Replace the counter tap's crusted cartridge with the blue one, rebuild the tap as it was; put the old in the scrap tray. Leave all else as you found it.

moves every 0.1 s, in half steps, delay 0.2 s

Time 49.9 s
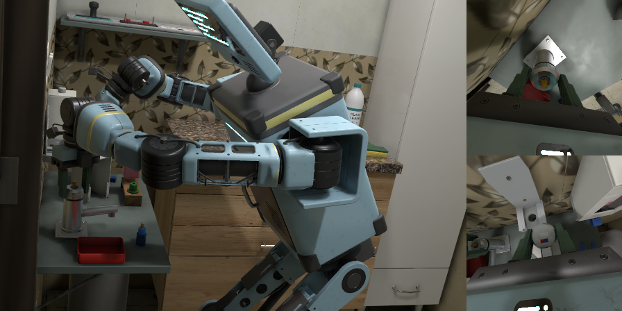C517 R403612644441579484473500596041e460591723 L416638584500600500565500576055e476591535

L500500500500544500500
L500500500500584500500
L500500500502604500500
L502500500502608500500
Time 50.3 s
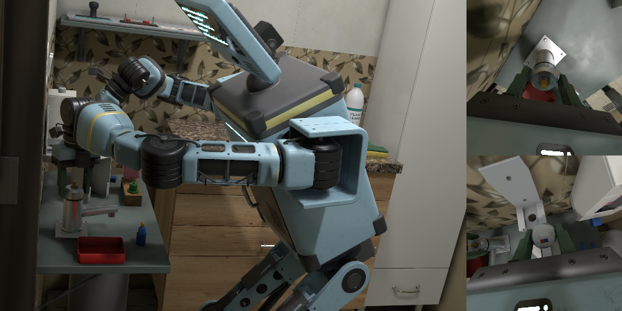C517 R403612644441579484473500596041e460591723 L416638584500600500580500560055e476591535

L500500500500608500500
L500500500500606500500
L500500500500606500500
L500500500500606500500
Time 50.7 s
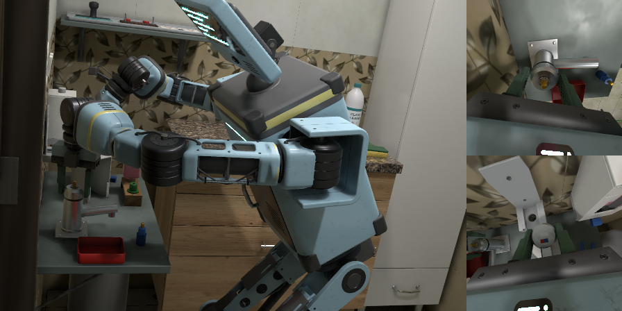C517 R403612644441579484473500596041e460591723 L416638584500600500599500484055e475589535

L500500500500606500500
L500500500500606500500
L500500500500606500500
L500500500500608500500
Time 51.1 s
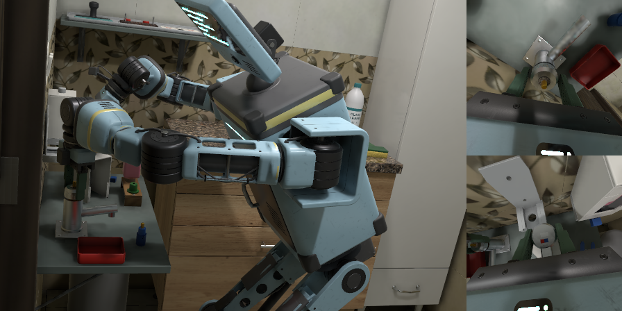C517 R403612644441579484473500596041e460591723 L416638584500600500558500419055e475588535

L500500500500606500500
L500500500500600500500
L500500500500564500500
hold
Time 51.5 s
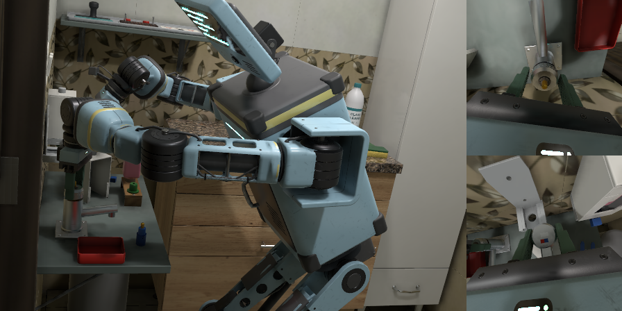C517 R403612644441579484473500596041e460591723 L416638584500600500483500401055e475587535

hold
L500500498500500500482
hold
L500500500
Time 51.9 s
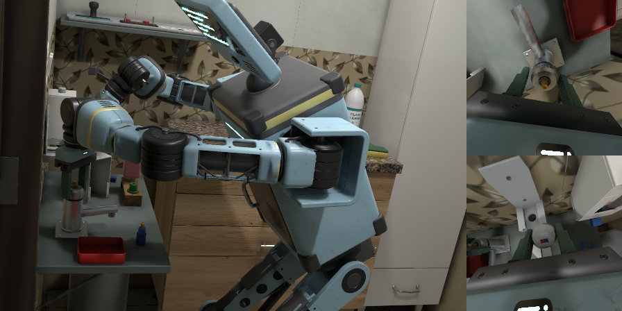C517 R403612644441579484473500596041e460591723 L416638584500600500465500406055e475587535

hold
L500500500500492500500
L500500500500456500500e500510502
L500500500500416500500
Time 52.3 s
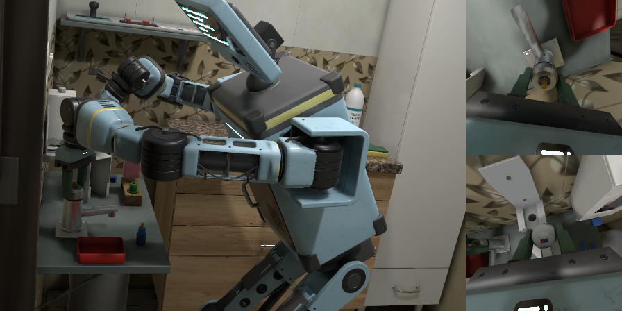C517 R403612644441579484473500596041e460591723 L416638584500600500466500406046e475587535

L500500500500396500500
L500500500500394500500
L500500500500394500500
L500500500500394500500
